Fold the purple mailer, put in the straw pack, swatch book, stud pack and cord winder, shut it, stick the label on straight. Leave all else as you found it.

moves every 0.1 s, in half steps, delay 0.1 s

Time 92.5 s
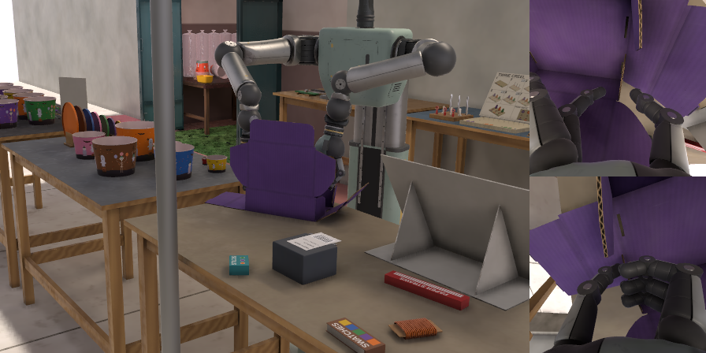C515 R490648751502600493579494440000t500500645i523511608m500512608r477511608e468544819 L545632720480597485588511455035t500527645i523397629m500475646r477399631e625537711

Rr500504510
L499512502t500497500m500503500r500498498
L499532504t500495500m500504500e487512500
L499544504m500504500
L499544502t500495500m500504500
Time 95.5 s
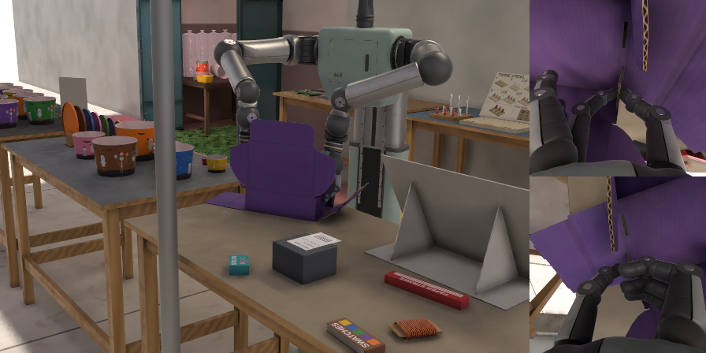C515 R488645752502600495579496439000t500500645i523511608m500512608r477515618e468542819 L545644720480597485588511454000t500510644i523413641m500495645r477412641e623544711

R502464527480484513500r500497493
R506476522480486510500r500496493 Li500505502r500503501
R508488516484488508500r500497495
R506490515485490509500r500498495
R506492515484490508500 Li500502501r500504502
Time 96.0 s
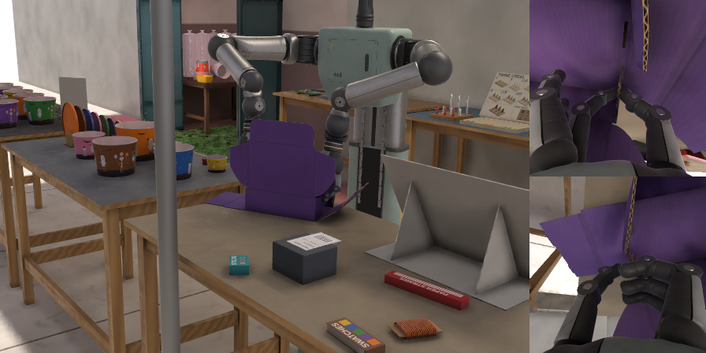C515 R489638757494598479587494451000t500500645i523511608m500512608r477512611e461538831 L545644720480597485588511454000t500510644i523421644m500495645r477418643e624544711

R507494513484488508500
R506496515485488509500e490498525
R506498515483488509500
R506498512487492507500
hold
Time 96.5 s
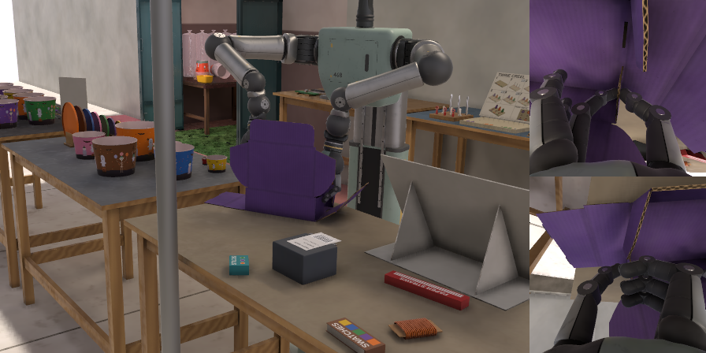C515 R490637760489593464592495461000t500500645i523511608m500512608r477511608e458537840 L545644720480597485588511454000t500510644i523422645m500495645r477421645e623544711

hold
hold
hold
R503510500500498500500
R502520497
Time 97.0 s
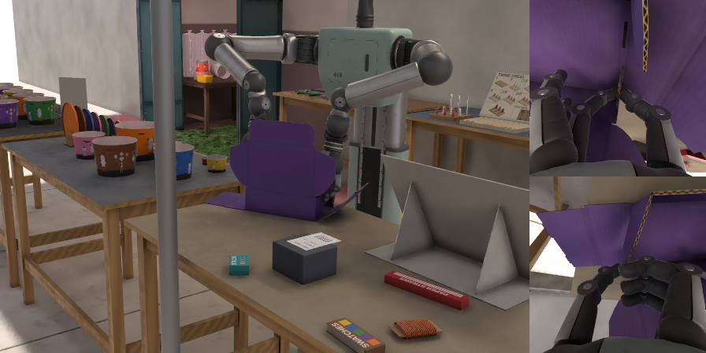C515 R490637760489592462592495461000t500500645i523511608m500512608r477511608e457538841 L545644720480597485588511454000t500510644i523422645m500495645r477421645e623544711

R502518497
R500514497501500498500
R498514493510500493500
R495516486520500490500
R493514482524500488500
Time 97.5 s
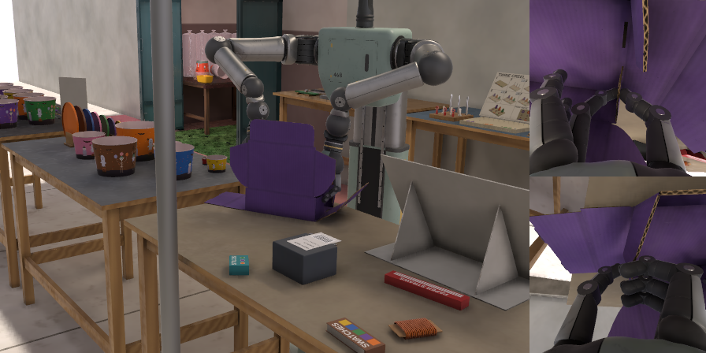C515 R490642759492594467592494462000t500500645i523511608m500512608r477511608e458540839 L545644720480597485588511454000t500510644i523422645m500495645r477421645e623544711

R495514484527500488500
R494514488525500487500
R494516488524502488500
R495516491521500489500
R498514493517500491500i500500501
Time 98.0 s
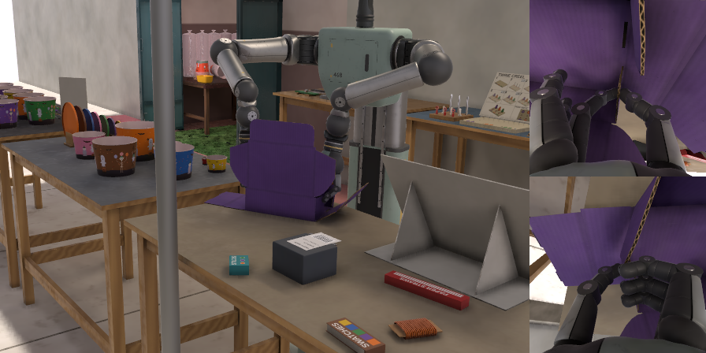C515 R488647755503600491591493460000t500500645i523511608m500512608r477511608e464541826 L545644720480597485588511454000t500510644i523422645m500495645r477421645e623544711

R500512497511500496500
R501508498
R500506503
R500506503i500501502
Ri500501503r500501501
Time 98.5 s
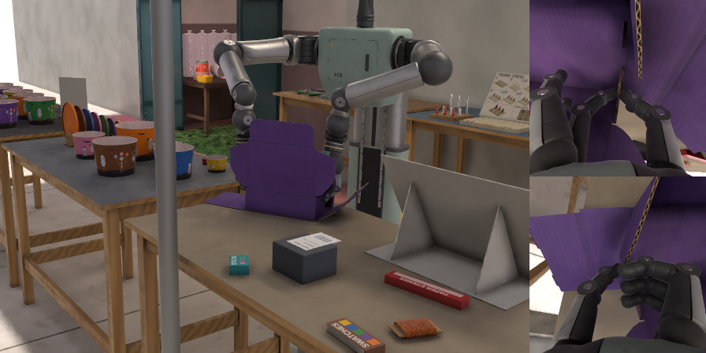C515 R488648754507600497591493460000t500500645i523510607m500512608r477511607e467543821 L545644720480597485588511454000t500510644i523422645m500495645r477421645e623544711

Rr500501502
R500504503
R499492504e502490497 L502504501
R499480504i500502504 L502506501
R501474508492502501500i500502502
R505474516483500502500i500500499
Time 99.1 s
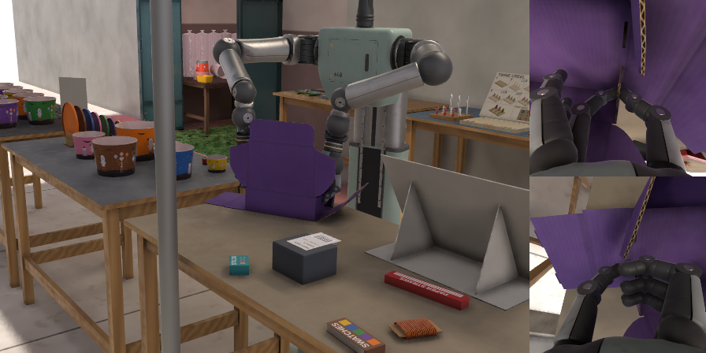C515 R488646755506600496591493460000t500500645i523511610m500512608r477511609e467541821 L545644720480597485588511454000t500510644i523422645m500495645r477421645e623544711

R504474521479500504500r500500499
R504476521479500504500
R508482519478500503500
R509488517478500503500
R508490519478500503500
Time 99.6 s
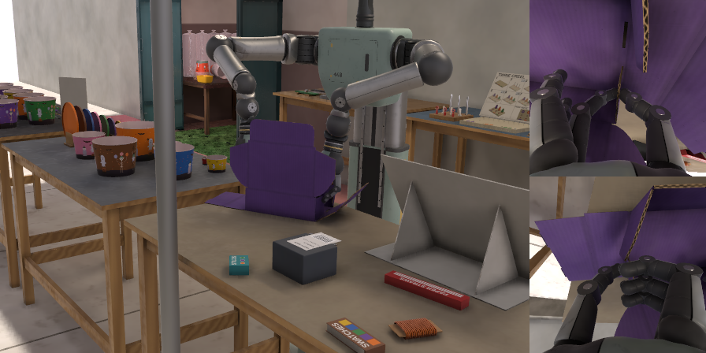C515 R489640759503597477591488461000t500500645i523511609m500512608r477511608e459539836 L545644720480597485588511454000t500510644i523422645m500495645r477421645e624544711

R511492519478500503500
R516498522473500502500
R516504525469500504500
R512514517480500503500
R506522505
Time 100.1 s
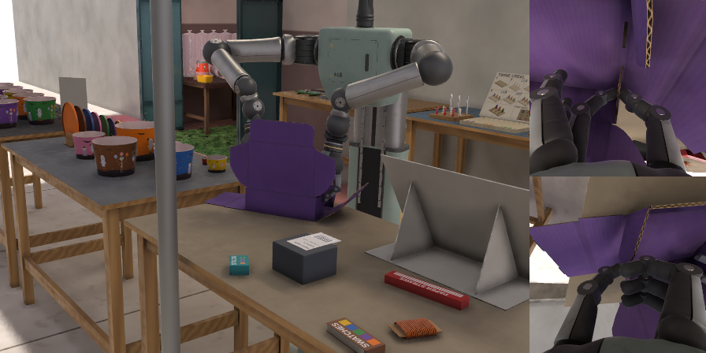C515 R492640764501589455592481465000t500500645i523511609m500512608r477511608e454543853 L545644720480597485588511454000t500510644i523422645m500495645r477421645e624544711

R500518493503500500500e501502483
R500512487507500498500
R499510482509500495500
R497512480512500494500
R497512480515500494500
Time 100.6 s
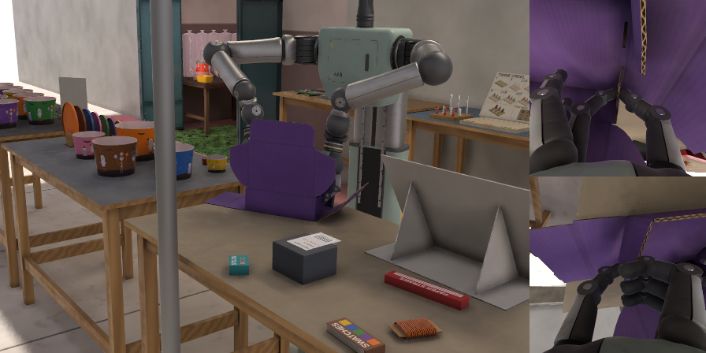C515 R492643761503591459591480464000t500500645i523511608m500512608r477511608e455545850 L545644720480597485588511454000t500510644i523422645m500495645r477421645e623544711

R499514482516500492500
R501516483518500493500
R502514484518500493500
R501512488514500495500
R502510494508500496500i500500502
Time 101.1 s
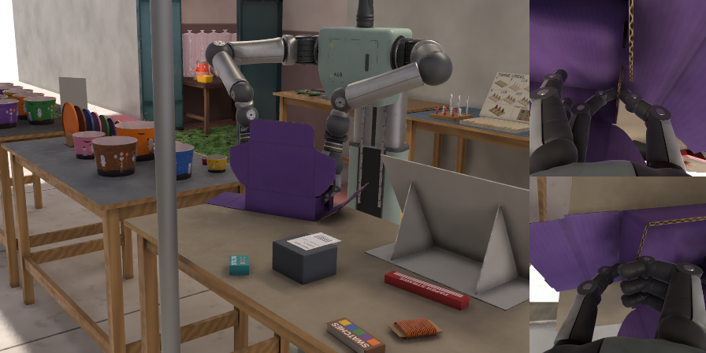C515 R492646757509595471590480461000t500500645i523511607m500512608r477511608e458544839 L545644720480597485588511454000t500510644i523422645m500495645r477421645e623544711

R501506498505500496500
R502504501503500500500
Ri500500502
hold
R500502503i500500503
R497504500502500501500
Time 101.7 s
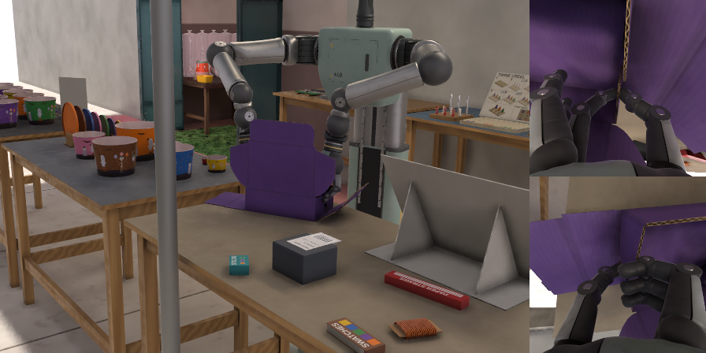C515 R492647756512596476589479460000t500500645i523511608m500512608r477511608e459545836 L545644720480597485588511454000t500510644i523422645m500495645r477421645e623544711

R495508496503502500500
R495510494507502498500i500501502
R493512492508500496500i500501502
R493514492510500497500 L502506501
R492516494512500497500
